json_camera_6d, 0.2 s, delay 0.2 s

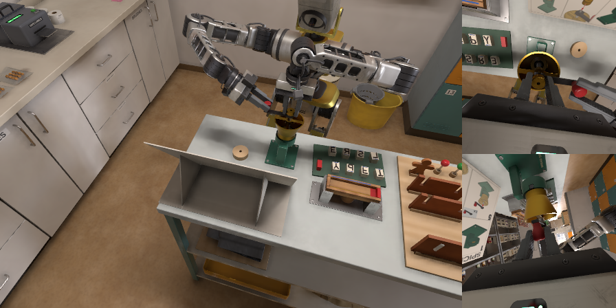R 119 -163 917, 82 56 16, 39 -72 57, 23. L 194 -139 901, 2 63 77, -93 -27 24, 27. Base. Camera 1713, -2 -63 -78
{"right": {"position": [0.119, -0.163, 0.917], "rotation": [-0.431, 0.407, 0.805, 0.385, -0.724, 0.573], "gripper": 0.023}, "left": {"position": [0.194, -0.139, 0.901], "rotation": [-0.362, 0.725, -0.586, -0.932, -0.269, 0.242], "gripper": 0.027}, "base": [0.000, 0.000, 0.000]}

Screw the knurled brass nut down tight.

{"right": {"position": [0.119, -0.163, 0.917], "rotation": [-0.435, 0.407, 0.804, 0.385, -0.723, 0.574], "gripper": 0.000}, "left": {"position": [0.194, -0.139, 0.901], "rotation": [-0.316, 0.737, -0.597, -0.949, -0.233, 0.214], "gripper": 0.000}, "base": [0.000, 0.000, 0.000]}
